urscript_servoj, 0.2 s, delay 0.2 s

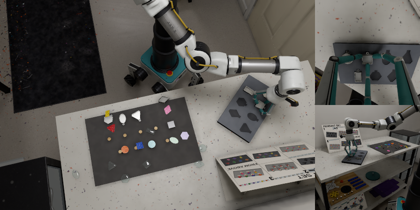R joints 49 3 -49 60 37 -96 151, 646 -45 36, -5 0 -100, -38 -92 2, 33, tips 0 -25 199, 21 13 199, -16 10 198. Torso joints 480. Base. Camera 544 -661 1242, -21 22 -95, 74 67 -1
servoj([0.8516, 0.0521, -0.8474, 1.0413, 0.6536, -1.6803, 2.6379])
rq_move(207)
set_thumb([0.000, -0.025, 0.199])
set_index([0.021, 0.013, 0.199])
set_middle([-0.016, 0.010, 0.198])
set_torso([0.480])
set_base([0.000, 0.000, 0.0000])

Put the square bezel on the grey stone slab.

servoj([0.8534, 0.0447, -0.8481, 1.0149, 0.6548, -1.6674, 2.6345])
rq_move(228)
set_thumb([0.000, -0.015, 0.196])
set_index([0.010, 0.001, 0.194])
set_middle([-0.011, 0.007, 0.196])
set_base([0.000, 0.000, 0.0002])
